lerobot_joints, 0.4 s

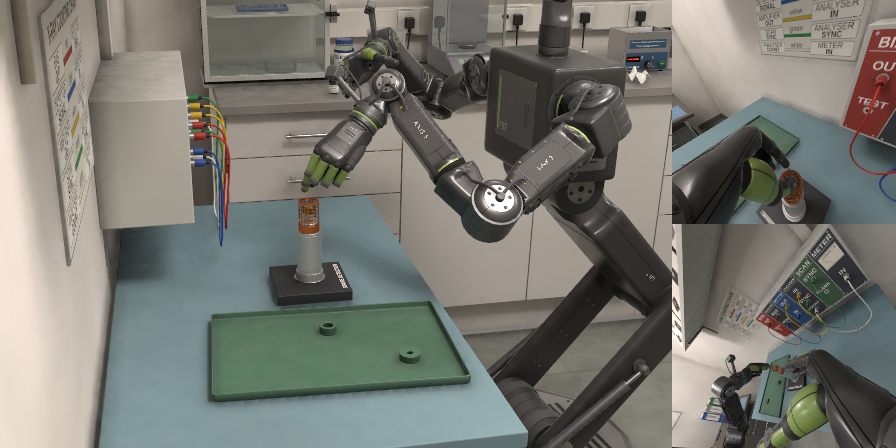R joints -4 65 33 133 114 -53 81, 355 -203 1145, -1 100 -6, 96 -1 -27, 96, tips 15 -12 123, 21 106 124, 4 106 125, -13 107 122, -28 104 102. L joints 63 23 -43 105 20 -109 99, 585 136 1015, 39 -32 -86, -64 -76 -1, 5, tips 15 -33 124, 15 -61 126, 6 -44 75, -10 -40 66, -21 -39 60. Torso joints 363. Base. Camera 987 1615 1519, -27 -89 -36, -96 29 0
{"right_j1.pos": -4.1, "right_j2.pos": 64.7, "right_j3.pos": 33.3, "right_j4.pos": 133.1, "right_j5.pos": 113.7, "right_j6.pos": -53.3, "right_j7.pos": 80.9, "right_grip.pos": 100, "right_thumb_x.pos": 14.9, "right_thumb_y.pos": -12.0, "right_thumb_z.pos": 123.1, "right_index_x.pos": 21.1, "right_index_y.pos": 105.6, "right_index_z.pos": 124.2, "right_middle_x.pos": 3.9, "right_middle_y.pos": 106.3, "right_middle_z.pos": 125.3, "right_ring_x.pos": -12.6, "right_ring_y.pos": 106.7, "right_ring_z.pos": 121.6, "right_little_x.pos": -28.2, "right_little_y.pos": 104.4, "right_little_z.pos": 102.2, "left_j1.pos": 63.2, "left_j2.pos": 23.0, "left_j3.pos": -43.1, "left_j4.pos": 104.8, "left_j5.pos": 20.4, "left_j6.pos": -109.3, "left_j7.pos": 99.0, "left_grip.pos": 5, "left_thumb_x.pos": 15.2, "left_thumb_y.pos": -32.5, "left_thumb_z.pos": 124.5, "left_index_x.pos": 15.4, "left_index_y.pos": -60.9, "left_index_z.pos": 125.6, "left_middle_x.pos": 6.4, "left_middle_y.pos": -43.6, "left_middle_z.pos": 74.6, "left_ring_x.pos": -10.1, "left_ring_y.pos": -40.2, "left_ring_z.pos": 66.3, "left_little_x.pos": -21.4, "left_little_y.pos": -39.3, "left_little_z.pos": 59.6, "t1.pos": 362.8, "forward.pos": 0.0, "left.pos": 0.0, "turn_left.pos": 0.0}

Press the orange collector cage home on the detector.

{"right_j1.pos": -4.2, "right_j2.pos": 64.8, "right_j3.pos": 33.4, "right_j4.pos": 133.3, "right_j5.pos": 113.7, "right_j6.pos": -53.3, "right_j7.pos": 81.0, "right_grip.pos": 100, "right_thumb_x.pos": 14.9, "right_thumb_y.pos": -12.0, "right_thumb_z.pos": 123.1, "right_index_x.pos": 21.1, "right_index_y.pos": 105.6, "right_index_z.pos": 124.2, "right_middle_x.pos": 3.9, "right_middle_y.pos": 106.3, "right_middle_z.pos": 125.3, "right_ring_x.pos": -12.6, "right_ring_y.pos": 106.7, "right_ring_z.pos": 121.6, "right_little_x.pos": -28.2, "right_little_y.pos": 104.3, "right_little_z.pos": 102.2, "left_j1.pos": 62.3, "left_j2.pos": 25.8, "left_j3.pos": -40.3, "left_j4.pos": 110.6, "left_j5.pos": 21.8, "left_j6.pos": -111.5, "left_j7.pos": 99.2, "left_grip.pos": 48, "left_thumb_x.pos": 15.2, "left_thumb_y.pos": -4.4, "left_thumb_z.pos": 124.5, "left_index_x.pos": 14.4, "left_index_y.pos": -88.9, "left_index_z.pos": 125.5, "left_middle_x.pos": 6.4, "left_middle_y.pos": -43.5, "left_middle_z.pos": 74.7, "left_ring_x.pos": -10.5, "left_ring_y.pos": -40.5, "left_ring_z.pos": 65.7, "left_little_x.pos": -20.7, "left_little_y.pos": -38.6, "left_little_z.pos": 59.2, "t1.pos": 362.8, "forward.pos": 0.0, "left.pos": 0.0, "turn_left.pos": 0.0}
